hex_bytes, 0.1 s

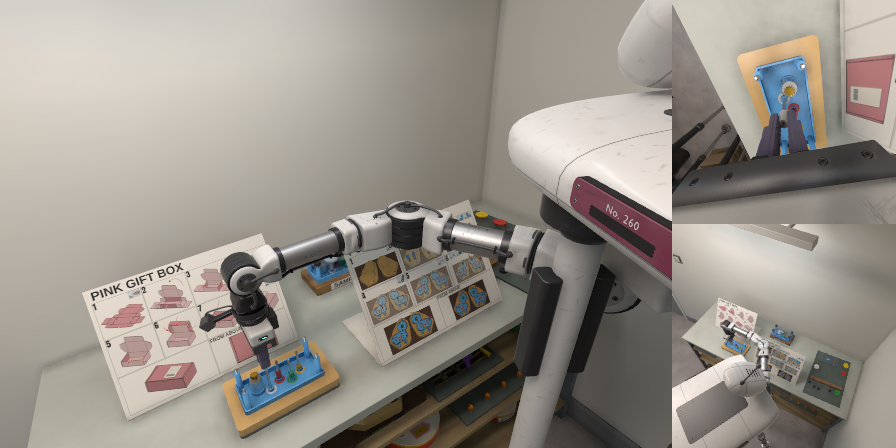R -212 611 572, 0 100 0, -49 0 87, 11. Base. Camera 730, -4 46 89, 100 9 0

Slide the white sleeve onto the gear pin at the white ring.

7FE7F9810800800800FFF800800800
